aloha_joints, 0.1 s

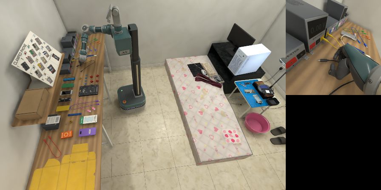R joints 86 28 -122 95 -126 93 -7, 561 -179 23, 33 -5 -94, 2 -100 6, 8, tips 17 30 107, 18 63 108, 6 43 74, -10 40 66, -21 39 60. Torso joints 701. Base. Camera 195 1417 1305, -15 -58 -80, -96 27 -1
[1.509, 0.485, -2.122, 1.657, -2.197, 1.617, -0.119, 0.09, 0.017, 0.030, 0.107, 0.018, 0.063, 0.108, 0.006, 0.043, 0.074, -0.010, 0.040, 0.066, -0.021, 0.039, 0.060, 0.701, 0.000, 0.000, 0.000]

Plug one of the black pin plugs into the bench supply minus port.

[1.553, 0.519, -2.129, 1.683, -2.192, 1.538, -0.294, 0.09, 0.017, 0.030, 0.107, 0.018, 0.063, 0.108, 0.006, 0.043, 0.074, -0.010, 0.040, 0.065, -0.021, 0.039, 0.060, 0.701, 0.000, 0.000, 0.000]
